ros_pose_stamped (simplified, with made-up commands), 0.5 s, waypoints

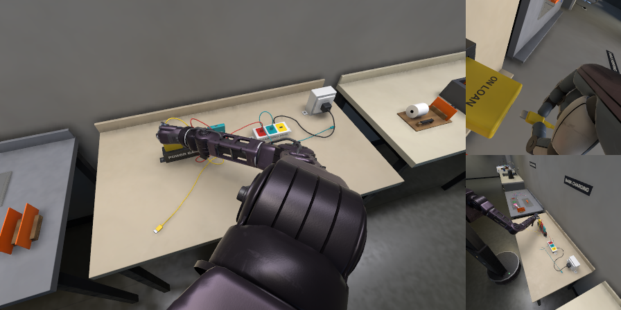R 546 -428 158, 75 -58 -32, 62 78 4, 3, tips 14 26 91, 16 46 93, 5 38 52, -9 36 46, -18 35 43. Base. Head -61 53. Camera 86 -69 718, 29 -53 -80, -88 -48 0
pose: {position: {x: 0.5456, y: -0.4284, z: 0.1584}, orientation: {x: 0.279, y: 0.762, z: -0.180, w: 0.557}}
gripper: {position: 0.0029}
thumb: {thumb_x: 0.0142, thumb_y: 0.0262, thumb_z: 0.0906}
index: {index_x: 0.0156, index_y: 0.0457, index_z: 0.0927}
middle: {middle_x: 0.0052, middle_y: 0.0376, middle_z: 0.0524}
ring: {ring_x: -0.0087, ring_y: 0.0364, ring_z: 0.0463}
little: {little_x: -0.0184, little_y: 0.0354, little_z: 0.0425}
base: {forward: 0.0000, left: 0.0000, turn_left: 0.000}
head: {pan: -1.071, tilt: 0.921}

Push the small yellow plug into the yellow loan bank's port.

pose: {position: {x: 0.5474, y: -0.4292, z: 0.1509}, orientation: {x: 0.285, y: 0.761, z: -0.175, w: 0.556}}
gripper: {position: 0.0000}
thumb: {thumb_x: 0.0152, thumb_y: 0.0383, thumb_z: 0.0845}
index: {index_x: 0.0185, index_y: 0.0319, index_z: 0.0834}
middle: {middle_x: 0.0052, middle_y: 0.0376, middle_z: 0.0525}
ring: {ring_x: -0.0087, ring_y: 0.0361, ring_z: 0.0463}
little: {little_x: -0.0187, little_y: 0.0353, little_z: 0.0429}
head: {pan: -1.068, tilt: 0.921}
